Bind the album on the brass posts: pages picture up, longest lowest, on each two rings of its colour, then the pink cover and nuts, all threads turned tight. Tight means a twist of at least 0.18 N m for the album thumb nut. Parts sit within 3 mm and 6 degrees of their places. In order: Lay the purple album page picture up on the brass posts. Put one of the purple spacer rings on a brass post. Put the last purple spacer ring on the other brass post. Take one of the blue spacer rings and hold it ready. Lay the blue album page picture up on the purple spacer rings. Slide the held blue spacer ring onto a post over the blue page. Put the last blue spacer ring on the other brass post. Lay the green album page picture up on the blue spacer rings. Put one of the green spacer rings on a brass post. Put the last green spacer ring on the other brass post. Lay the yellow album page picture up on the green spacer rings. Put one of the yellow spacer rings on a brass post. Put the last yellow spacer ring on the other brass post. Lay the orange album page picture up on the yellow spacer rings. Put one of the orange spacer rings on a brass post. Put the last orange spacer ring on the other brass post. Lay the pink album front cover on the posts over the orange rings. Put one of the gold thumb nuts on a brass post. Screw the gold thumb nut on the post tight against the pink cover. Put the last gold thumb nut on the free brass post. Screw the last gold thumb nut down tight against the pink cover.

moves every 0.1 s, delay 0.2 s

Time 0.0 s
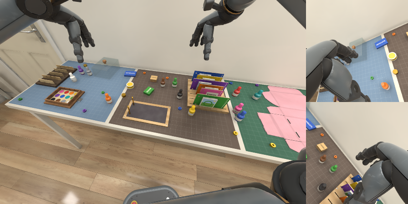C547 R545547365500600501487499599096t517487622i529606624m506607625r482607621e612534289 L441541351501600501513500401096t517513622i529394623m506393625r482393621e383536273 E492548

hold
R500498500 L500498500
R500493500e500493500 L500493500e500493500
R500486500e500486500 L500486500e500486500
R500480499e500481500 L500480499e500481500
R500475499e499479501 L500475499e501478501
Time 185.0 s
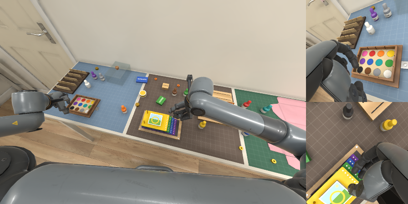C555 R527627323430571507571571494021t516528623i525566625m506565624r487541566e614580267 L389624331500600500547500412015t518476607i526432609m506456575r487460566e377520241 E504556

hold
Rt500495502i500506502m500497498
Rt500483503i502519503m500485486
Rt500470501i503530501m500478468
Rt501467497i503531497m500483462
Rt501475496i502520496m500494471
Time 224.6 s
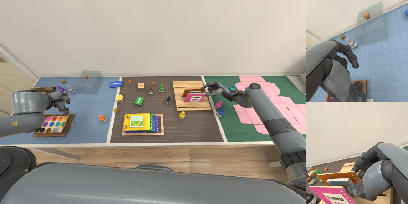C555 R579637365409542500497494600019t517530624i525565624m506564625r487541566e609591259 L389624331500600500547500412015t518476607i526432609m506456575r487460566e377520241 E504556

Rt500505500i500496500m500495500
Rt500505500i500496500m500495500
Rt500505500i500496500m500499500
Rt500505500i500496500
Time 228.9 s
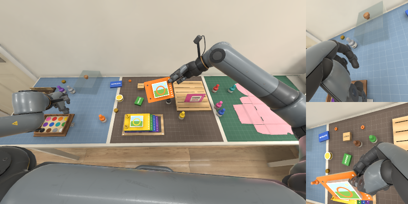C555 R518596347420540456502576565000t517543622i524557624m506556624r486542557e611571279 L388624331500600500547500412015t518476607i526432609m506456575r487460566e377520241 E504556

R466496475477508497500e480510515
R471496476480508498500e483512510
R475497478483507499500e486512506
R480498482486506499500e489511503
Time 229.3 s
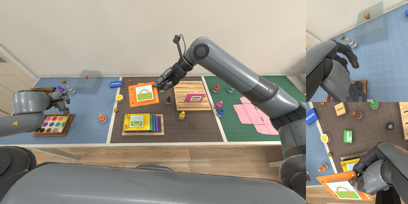C555 R503594338417531454514592536000t517543622i524557624m506556624r486542557e602574287 L389624331500600500547500412015t518476607i526432609m506456575r487460566e377520241 E504556

R486499486490505500500e492509501
R491499490494503500500e496506499
R496499495497501500500
R499500499
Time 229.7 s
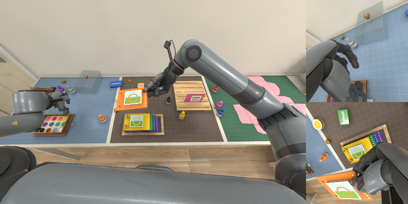C555 R492592329412522457519598510000t517543622i524557624m506556624r486542557e597579289 L389624331500600500547500412015t518476607i526432609m506456575r487460566e377520241 E504556

hold
R500500500
hold
R500504500
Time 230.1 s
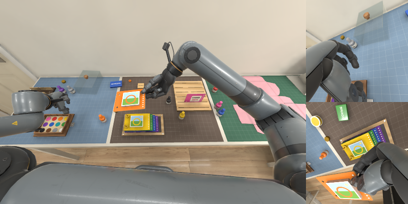C555 R491592328412520457519598508000t517543622i524557624m506556624r486542557e596580289 L389624331500600500547500412015t518476607i526432609m506456575r487460566e377520241 E504556

R500515500
R500529500
R500544500499501500500
R500553500
R501556500t504526486i499483492
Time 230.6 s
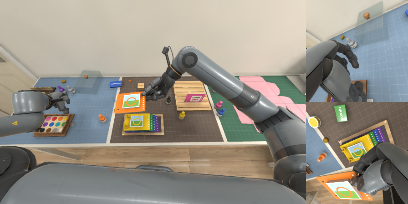C555 R491599328412520457519598508000t517543622i524557624m506556624r486542557e596582287 L389624331500600500547500412015t518476607i526432609m506456575r487460566e377520241 E504556

R501552500
R500540500
R500525500
R500511500
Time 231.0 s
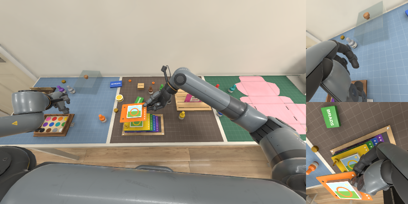C555 R491621328412520457519598507000t517543622i524556624m506556624r486542557e595589282 L389624331500600500547500412015t518476607i526432609m506456575r487460566e377520241 E504556

R500503500
hold
hold
R499504498501500498500
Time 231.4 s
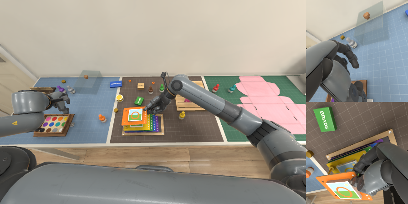C555 R491628328412520458519598507000t517543622i524556624m506555624r486542557e594591281 L389624331500600500547500412015t518476607i526432609m506456575r487460566e377520241 E504556

R498509497502500497500
hold
R499502499500500499500
R500500500500500499500
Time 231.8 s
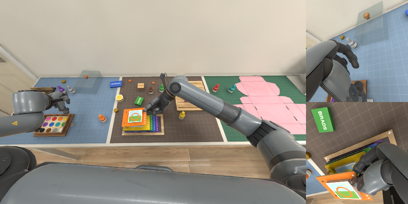C555 R491630327412523458521597508000t517543622i524556624m506555624r486542557e593591281 L389624331500600500547500412015t518476607i526432609m506456575r487460566e377520241 E504556

hold
R500501500
R500504500
R500507499499500499500
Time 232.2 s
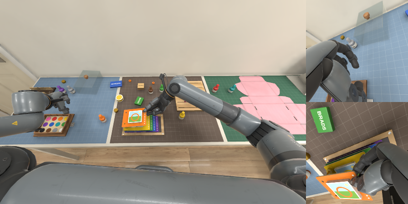C555 R490631327413524458523597508000t517543622i524556624m506555624r486542557e593591281 L389624331500600500547500412015t518476607i526432609m506456575r487460566e377520241 E504556

R500508499
R500507500
R501507500
R501507500
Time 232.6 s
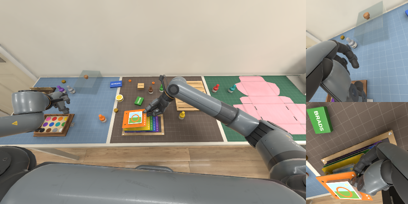C555 R490634327413524458523597508000t517543622i524556624m506555624r486542557e593592281 L389624331500600500547500412015t518476607i526432609m506456575r487460566e377520241 E504556

R500507500
R500507500
hold
hold
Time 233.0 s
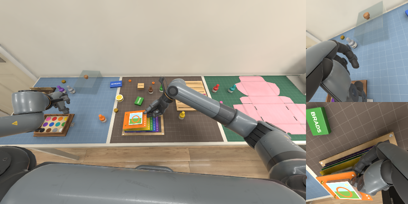C555 R490637327413524458523597508000t517543622i524556624m506555624r486542557e592593281 L389624331500600500547500412015t518476607i526432609m506456575r487460566e377520241 E504556

hold
Rt502514495i499491497m500492497
R500500500t499500500i500499500m500499500
R500499499501501498500t500499500i500501500m500501500
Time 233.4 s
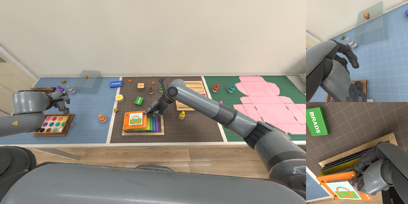C555 R490637327413524458523597508000t517543622i524556624m506556624r486542557e592593281 L389624331500600500547500412015t518476607i526432609m506456575r487460566e377520241 E504556

R498496499502504494500t500499499i500502499m500502499
R497494498503508490500t500499499i500502499m500502499
R497494497504510487500t500498500i500503500m500502500
R497495497504512486500t500490501i501508501m500507500r500499503
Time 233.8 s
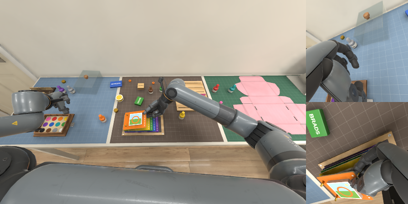C555 R490637327413531462530595509002t517540622i525558623m506558624r486542557e592593281 L388624331500600500547500412015t518476607i526432609m506456575r487460566e377520241 E504556

R496498497504513484500t500490501i501508501r500499505
R495502497505513483500t500492501i500505501r500499505
R495504497505514483500i500500501r500499505
R496506498504513485500t500498500i500499500r500499505
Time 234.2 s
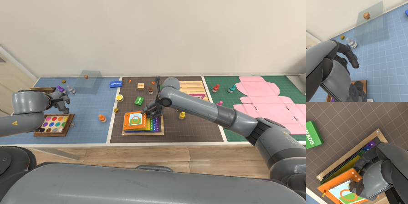C555 R489636326417552480552585507018t517531623i525566624m506564624r487541561e592591283 L388624331500600500547500412015t518476607i526432609m506456575r487460566e377520241 E504556

R497507498504510487500m500501501
R498506499503507491500e487507502
hold
Rm500499500
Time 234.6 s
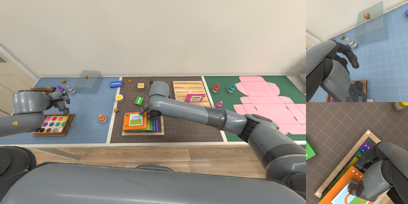C555 R488639326428569498569572503021t516529623i525566624m506566625r487540566e586591287 L389624331500600500547500412015t518476607i526432609m506456575r487460566e377520241 E504556

R501501500
hold
hold
Rm500501500
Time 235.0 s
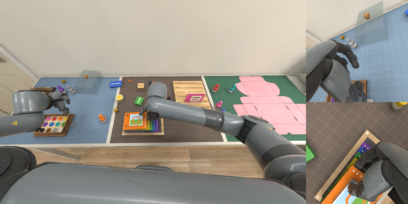C555 R488640326429570499570571502020t516528623i525566624m506565625r487540566e584593287 L389624331500600500547500412015t518476607i526432609m506456575r487460566e377520241 E504556

R499500499
hold
hold
R500501500m500501500
hold
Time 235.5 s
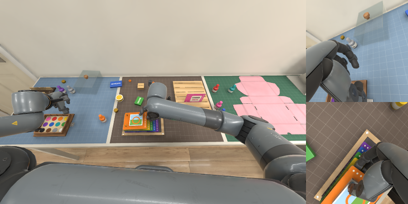C555 R488640326429570499570571502020t516528623i525566624m506565625r487540566e584593287 L389624331500600500547500412015t518476607i526432609m506456575r487460566e377520241 E504556

hold
hold
hold
R506500500 L509498507
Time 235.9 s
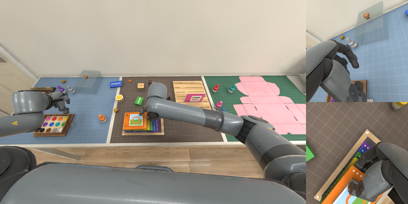C555 R488640326429570499570571502020t516528623i525566624m506565624r487540566e584593287 L389624331500600500547500412015t518476607i526432609m506456575r487460566e377520241 E504556

R513499500 L521497515500501500500
R517495501 L534496525
R518490502 L543496532500501500500
R522483504501498500500 L548496535500502500500
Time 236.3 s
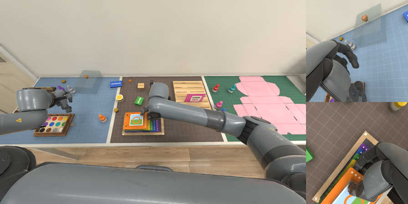C555 R490640326429570499570571502020t516528623i525566624m506565624r487540566e586593286 L393623334500600500547500412015t518476607i526432609m506456575r487460566e377521244 E504556

R529477506504497501500 L549496536500502501500
R542479510508495502500 L549496535500502501500
R554485514511492502500e546477472 L549498534
R561488516513491503500e547472466 L550500534500502500500e516517551
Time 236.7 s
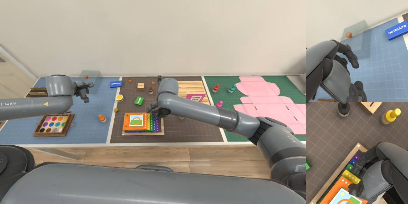C555 R500633328428570500570571505021t516528623i525566624m506566625r487540566e595589283 L412622348500600500545500411015t518476607i526432609m506456575r487460566e376530261 E504556

R562488517513491503500e544469461 L551502534501502500500
R561488517513491503500e537467460 L550504534501502500500
R560488517513491503500e531464461 L550506533500502500500
R560489516513492503500 L549507532
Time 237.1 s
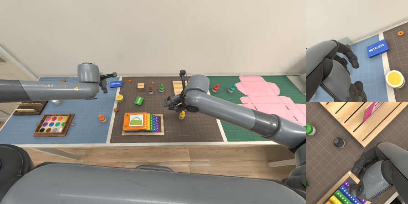C555 R524627334426567503565571526021t516528623i525566624m506566625r487540566e613578269 L433622363500600500543500410015t518476607i526432609m506456575r487460566e382538283 E504556

R561489517513492502500 L550509531501502500500
R561489517513492502500 L551510531501502500500
R560489517513492503500 L551512531501502500500e546517533
R560489517513491503500 L550515530501502500500e549516529
